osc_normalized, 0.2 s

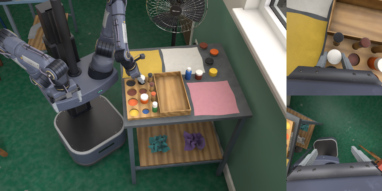R 396 -204 216, 0 0 -100, 0 -100 0, 110. L 342 264 47, 19 42 -89, 91 -42 0, 43. Base. Camera 1276 -413 1238, -52 39 -76, 60 80 -1

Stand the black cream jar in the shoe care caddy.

[0.000, 0.000, 0.000, 0.000, 0.000, 0.000, -1.00, 0.000, -0.002, 0.000, 0.002, 0.006, 0.000, -0.03, 0.000, 0.000, 0.000]
